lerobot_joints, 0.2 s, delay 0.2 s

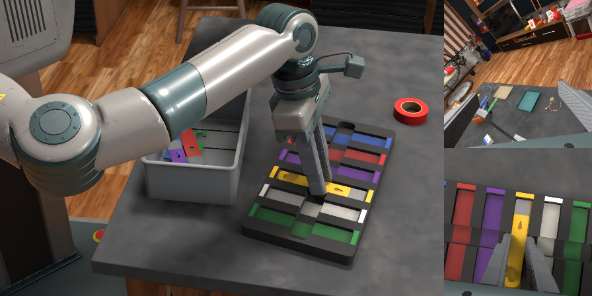R joints 75 -20 -80 74 -121 92 59, 539 309 27, 23 14 -96, 50 -87 -1, 23. L joints 35 85 22 141 -103 85 22, 472 441 449, 94 1 -34, -15 -89 -43, 128. Torso joints 609. Camera 1078 -298 738, -62 47 -63, 62 79 -1
{"right_j1.pos": 75.3, "right_j2.pos": -19.8, "right_j3.pos": -80.2, "right_j4.pos": 73.6, "right_j5.pos": -121.2, "right_j6.pos": 91.7, "right_j7.pos": 59.4, "right_grip.pos": 18, "left_j1.pos": 34.6, "left_j2.pos": 85.5, "left_j3.pos": 22.4, "left_j4.pos": 140.7, "left_j5.pos": -102.9, "left_j6.pos": 84.8, "left_j7.pos": 21.6, "left_grip.pos": 100, "t1.pos": 609.2}

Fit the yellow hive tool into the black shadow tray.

{"right_j1.pos": 75.5, "right_j2.pos": -19.9, "right_j3.pos": -79.9, "right_j4.pos": 73.7, "right_j5.pos": -120.9, "right_j6.pos": 92.0, "right_j7.pos": 59.5, "right_grip.pos": 28, "left_j1.pos": 34.6, "left_j2.pos": 85.5, "left_j3.pos": 22.4, "left_j4.pos": 140.7, "left_j5.pos": -102.8, "left_j6.pos": 84.8, "left_j7.pos": 21.7, "left_grip.pos": 100, "t1.pos": 609.2}
